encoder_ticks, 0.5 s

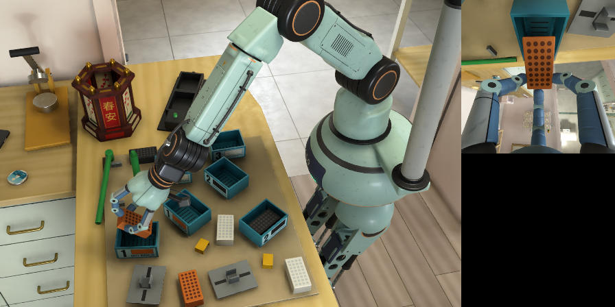R joints -24 37 98 -69 22 33, 622 190 135, 59 -9 -80, 52 80 29, 31, tips 0 -28 147, 26 17 147, -9 6 140. Torso joints 316. Base. Camera 524 940 1046, -14 -70 -70, -98 19 1
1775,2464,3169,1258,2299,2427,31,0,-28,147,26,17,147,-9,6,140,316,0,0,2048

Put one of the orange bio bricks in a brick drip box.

1779,2490,3165,1244,2285,2454,16,0,-12,141,12,-3,138,-8,8,140,316,0,0,2048
